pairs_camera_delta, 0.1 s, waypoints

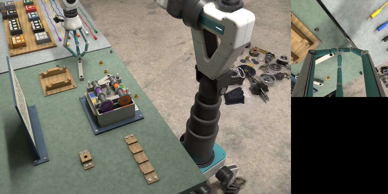R -330 -213 1325, 0 74 67, 71 -48 52, 19, tips 0 -16 199, 14 8 199, -14 8 199. Camera 777, 0 -74 -68

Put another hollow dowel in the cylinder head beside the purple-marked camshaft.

position x=+0 y=+3 z=+2 rotation rx=+0.0 ry=+5.2 rz=+4.7 grip=+1 thumb thumb_x=+0 thumb_y=-1 thumb_z=+0 index index_x=+0 index_y=+0 index_z=+0 middle middle_x=+0 middle_y=+0 middle_z=+0
